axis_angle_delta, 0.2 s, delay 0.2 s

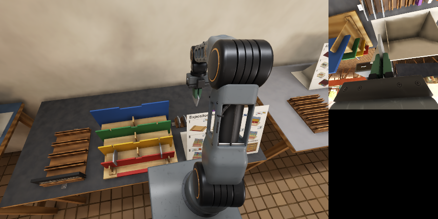R 456 -80 309, -34 0 -94, -1 -100 0, 5. Base. Camera 12 154 848, 57 -10 -81, -17 -99 0

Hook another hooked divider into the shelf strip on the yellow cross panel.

position: -4.9 8.4 2.5; rotation: 0.59 0.79 -0.14 0.3; gripper: 0.0
base: 0.0 0.0 0.0
